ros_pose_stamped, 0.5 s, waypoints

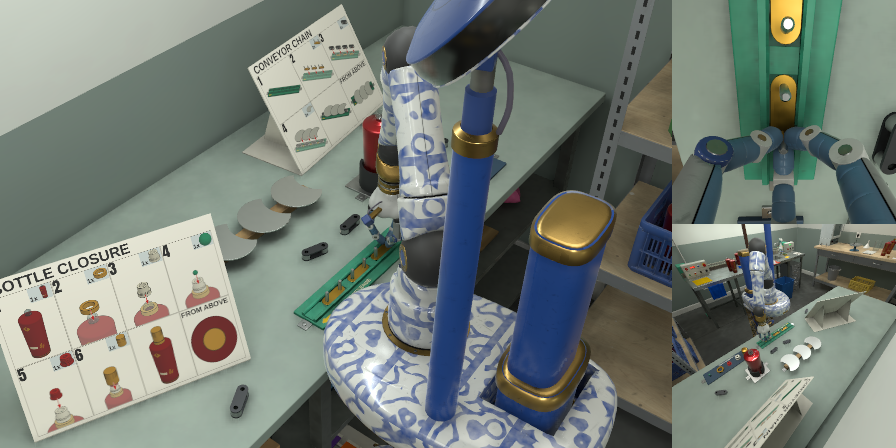R 315 -265 34, 4 0 -100, 87 -49 3, 3, tips 0 -10 146, 7 4 147, -9 4 146. Base. Camera -427 945 1253, 45 -62 -64, -81 -59 0
pose: {position: {x: 0.3155, y: -0.2653, z: 0.0344}, orientation: {x: 0.863, y: 0.505, z: 0.016, w: 0.009}}
gripper: {position: 0.0029}
thumb: {thumb_x: 0.0000, thumb_y: -0.0102, thumb_z: 0.1462}
index: {index_x: 0.0074, index_y: 0.0044, index_z: 0.1465}
middle: {middle_x: -0.0085, middle_y: 0.0045, middle_z: 0.1463}
base: {forward: 0.0000, left: 0.0000, turn_left: 0.000}

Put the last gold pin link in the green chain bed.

pose: {position: {x: 0.3154, y: -0.2654, z: 0.0305}, orientation: {x: 0.863, y: 0.504, z: 0.016, w: 0.007}}
gripper: {position: 0.0061}
thumb: {thumb_x: 0.0000, thumb_y: -0.0129, thumb_z: 0.1462}
index: {index_x: 0.0087, index_y: 0.0056, index_z: 0.1464}
middle: {middle_x: -0.0101, middle_y: 0.0058, middle_z: 0.1464}
base: {forward: 0.0000, left: 0.0001, turn_left: 0.000}
